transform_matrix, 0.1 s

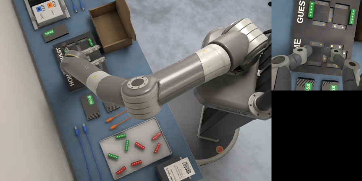R 686 55 105, 24 -32 -92, -73 -68 5, 20, tips 0 -23 176, 30 125 157, 0 21 178, -30 125 157. Camera 285 505 1365, 8 -30 -95, -97 -25 0
matrix: 0.636 -0.734 0.240 0.686 -0.661 -0.678 -0.321 0.055 0.398 0.046 -0.916 0.105; gripper: 0.020; thumb: 0.000 -0.023 0.176; index: 0.030 0.125 0.157; middle: 0.000 0.021 0.178; ring: -0.030 0.125 0.157

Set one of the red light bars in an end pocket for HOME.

matrix: 0.678 -0.691 0.251 0.642 -0.620 -0.721 -0.308 0.088 0.394 0.053 -0.918 0.105; thumb: 0.000 -0.022 0.176
